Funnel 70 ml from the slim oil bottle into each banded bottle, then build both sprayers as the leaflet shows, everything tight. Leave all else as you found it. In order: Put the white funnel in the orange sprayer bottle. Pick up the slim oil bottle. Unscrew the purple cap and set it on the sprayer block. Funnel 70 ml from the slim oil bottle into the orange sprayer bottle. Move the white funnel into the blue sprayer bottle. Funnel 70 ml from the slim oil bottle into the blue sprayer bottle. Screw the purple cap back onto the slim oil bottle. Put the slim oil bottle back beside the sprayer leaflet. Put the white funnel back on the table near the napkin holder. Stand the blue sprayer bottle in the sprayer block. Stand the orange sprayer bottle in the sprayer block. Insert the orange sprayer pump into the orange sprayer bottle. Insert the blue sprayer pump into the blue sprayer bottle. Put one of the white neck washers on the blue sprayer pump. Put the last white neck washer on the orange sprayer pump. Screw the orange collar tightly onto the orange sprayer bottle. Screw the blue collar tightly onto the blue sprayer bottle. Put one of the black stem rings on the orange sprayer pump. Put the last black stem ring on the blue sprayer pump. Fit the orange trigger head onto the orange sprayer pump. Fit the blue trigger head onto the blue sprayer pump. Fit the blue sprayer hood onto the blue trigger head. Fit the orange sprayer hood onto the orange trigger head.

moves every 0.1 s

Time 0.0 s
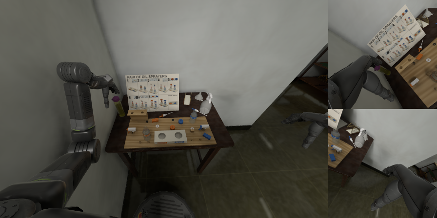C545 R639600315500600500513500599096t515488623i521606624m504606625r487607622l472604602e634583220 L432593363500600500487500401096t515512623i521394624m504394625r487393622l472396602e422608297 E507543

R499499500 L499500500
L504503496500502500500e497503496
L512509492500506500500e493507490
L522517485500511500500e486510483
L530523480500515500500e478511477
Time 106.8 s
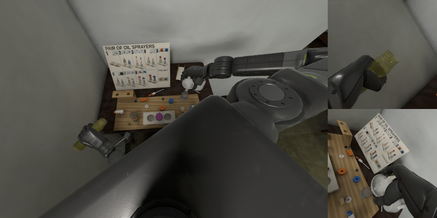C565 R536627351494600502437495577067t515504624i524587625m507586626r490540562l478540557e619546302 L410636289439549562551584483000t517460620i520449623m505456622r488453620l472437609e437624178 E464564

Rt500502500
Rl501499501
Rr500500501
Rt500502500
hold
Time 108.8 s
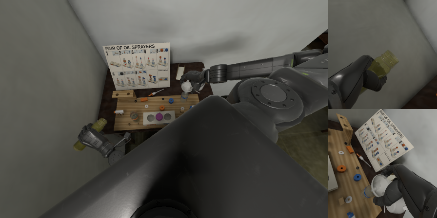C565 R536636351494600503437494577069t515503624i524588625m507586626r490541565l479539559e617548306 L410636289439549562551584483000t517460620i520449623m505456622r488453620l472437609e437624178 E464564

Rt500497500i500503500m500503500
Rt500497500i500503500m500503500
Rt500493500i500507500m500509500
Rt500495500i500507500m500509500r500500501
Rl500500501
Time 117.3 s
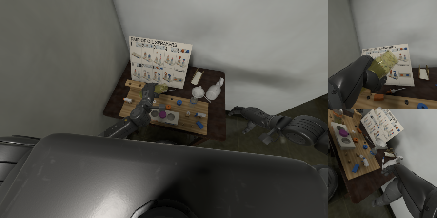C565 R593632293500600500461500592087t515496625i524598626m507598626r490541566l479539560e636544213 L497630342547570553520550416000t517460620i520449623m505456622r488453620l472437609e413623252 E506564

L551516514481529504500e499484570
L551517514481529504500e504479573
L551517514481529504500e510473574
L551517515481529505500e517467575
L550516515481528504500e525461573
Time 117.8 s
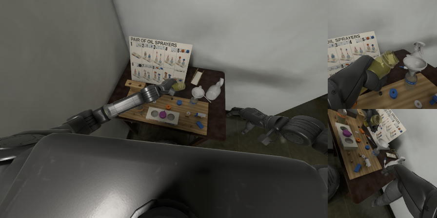C565 R593633293500600500460500592087t515496625i524598626m507598626r490541566l479539560e637544214 L524639347556583503473521406000t517460620i522448624m505456621r488453620l473437609e417612286 E506564

L547515514483526504500e532458566
L543513514485523504500i498519491e540461554
L530508511492516509500
L515501507501508514500
L503497503507503517500
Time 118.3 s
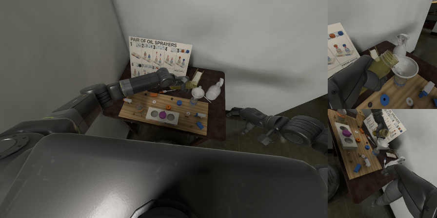C565 R592633293500600499460500592087t515496625i524598626m507598626r490541566l479539560e636544213 L538645350540589477447502415000t517460620i520449623m505456621r488454620l473438609e432597309 E506564

L498495502510501516500
L495494502510500515500
L494494502510500515500
L494493504510500516500
L495494503510500515500
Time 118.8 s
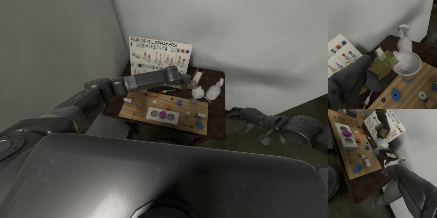C565 R592633293500600500460500592087t515496625i524598626m507598626r490541566l479539560e636544214 L535643352515599492446502416000t517460620i520449623m505456621r488454620l473438609e438593313 E506564

L497495502507500511500
hold
L498498500
hold
hold
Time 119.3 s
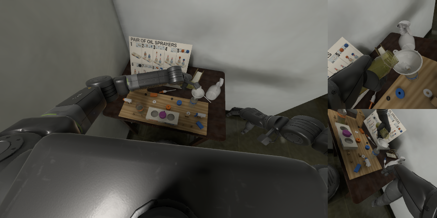C565 R592633293500600500460500592087t515496625i524598626m507598626r490541566l479539560e636544214 L534642353508600497446502416000t517460620i520449623m505456621r488454620l473438609e440591314 E506564

hold
hold
R499499499 L500498499
hold
R499499499
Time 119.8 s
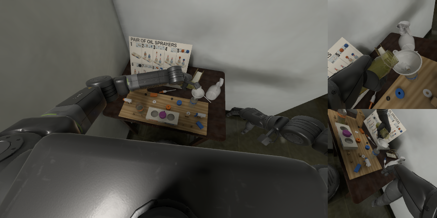C565 R592633293500600500460500592087t515496625i524598626m507598626r490541566l479539560e636544214 L535642353508600497446502416000t517460620i520449623m505456621r488454620l473438609e440591314 E506564

L499498499
hold
hold
hold
hold
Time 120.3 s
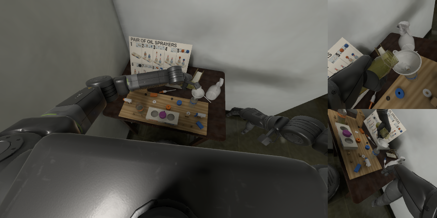C565 R592633293500600500460500592087t515496625i524598626m507598626r490541566l479539560e636544213 L535642352508600497446502416000t517460620i520449623m505456621r488454620l473438609e440591314 E506564

hold
hold
hold
L497497501503501503500
L496495501505502507500
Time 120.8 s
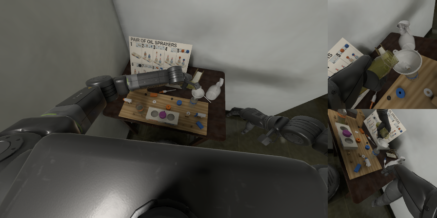C565 R592633293500600500460500592087t515496625i524598626m507598626r490541566l479539560e636544213 L534641353506600499445502417000t517460620i520449623m505456621r488454620l473438609e440591314 E506564

L496494501506502509500
L497494500506501509500
L497496500504500506500
L498496500503500504500
hold
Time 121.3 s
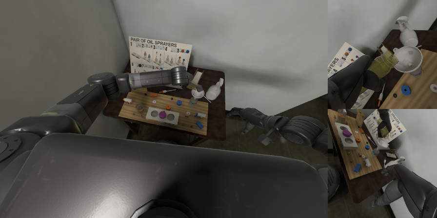C565 R592633293500600500460500592087t515496625i524598626m507598626r490541566l479539560e636544213 L533639353495600506444502417000t517460620i520449623m505456621r488454620l473438609e442589316 E506564

hold
L499499500500500501500
hold
hold
hold
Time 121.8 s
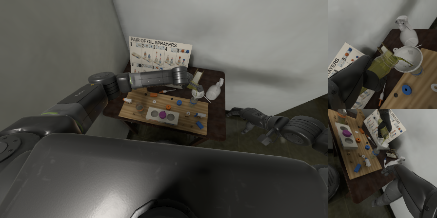C565 R592633293500600500460500592087t515496625i524598626m507598626r490541566l479539560e636544213 L533639354494600506444502417000t517460620i520449623m505456621r488454620l473438609e443588316 E506564

L499498499501500500500
hold
L499499500501500501500
L499499500
hold
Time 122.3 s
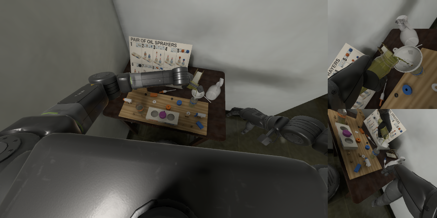C565 R592633293500600500460500592087t515496625i524598626m507598626r490541566l479539560e636544213 L533639354493599508444502417000t517460620i520449623m505456621r488454620l473438609e443588316 E506564

hold
L498498500500500501500
hold
hold
hold
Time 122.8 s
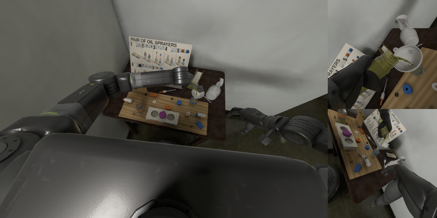C565 R592633293500600500460500592087t515496625i524598626m507598626r490541566l479539560e636544213 L532639354492599507444502417000t517460620i520449623m505456621r488454620l473438609e444588316 E506564

L499499500501500500500
L499499500501500501500
hold
hold
L499498500
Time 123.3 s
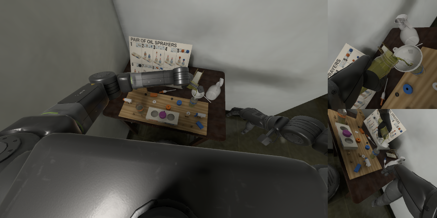C565 R592633293500600500460500592087t515496625i524598626m507598626r490541566l479539560e636544213 L532639354491599508444502417000t517460620i520449623m505456621r488454620l473438609e444588316 E506564

hold
hold
hold
hold
hold
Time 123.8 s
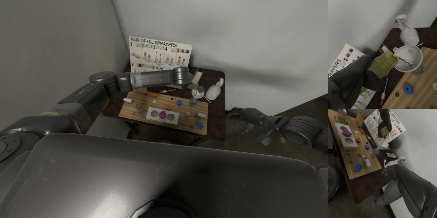C565 R592633293500600500460500592087t515496625i524598626m507598626r490541566l479539560e636544213 L532639354491599508444502417000t517460620i520449623m505456621r488454620l473438609e444588316 E506564

hold
hold
hold
hold
hold
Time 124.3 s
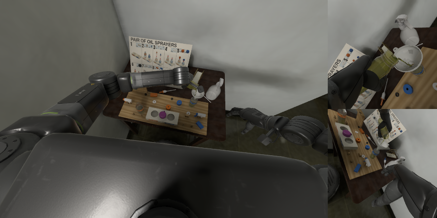C565 R592633293500600500460500592087t515496625i524598626m507598626r490541566l479539560e636544213 L532639354491599508444502417000t517460620i520449623m505456621r488454620l473438609e444588316 E506564

hold
hold
hold
L499498500501500502500e503496503
L499497500502500503500e504495503
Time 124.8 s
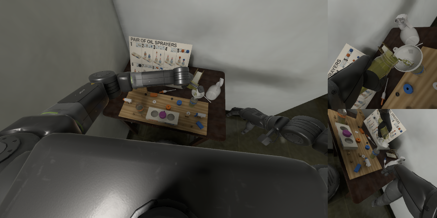C565 R592632293500600500460500592087t515496625i524598626m507598626r490541566l479539560e636544213 L532638354490599509444502417000t517460620i520449623m505456621r488454620l473438609e444587317 E506564

Le504496502
hold
hold
hold
L499498500501500501500
